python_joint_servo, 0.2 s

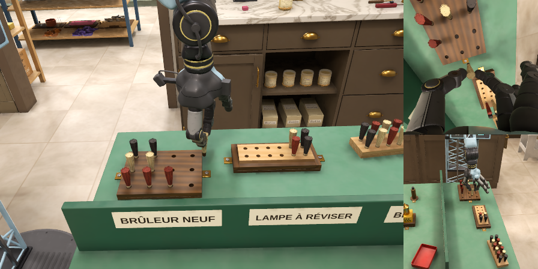R joints 7 45 10 108 -5 27 -69, 698 39 123, 2 9 -100, 27 96 9, 15, tips 0 -20 176, 30 111 167, 0 18 178, -30 111 167. Torso joints 671. Base. Camera 746 -587 574, -7 81 -59, 100 6 -4
arm.servo_j([0.118, 0.785, 0.180, 1.883, -0.093, 0.463, -1.209])
arm.gripper.move(0.015)
arm.move_thumb(0.000, -0.020, 0.176)
arm.move_index(0.030, 0.111, 0.167)
arm.move_middle(0.000, 0.018, 0.178)
arm.move_ring(-0.030, 0.111, 0.167)
torso.move(0.671)
base.move(0.000, 0.000, 0.000)

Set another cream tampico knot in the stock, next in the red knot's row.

arm.servo_j([0.116, 0.842, 0.206, 1.721, -0.127, 0.571, -1.242])
arm.gripper.move(0.001)
arm.move_thumb(0.000, -0.018, 0.175)
arm.move_middle(0.000, 0.014, 0.177)
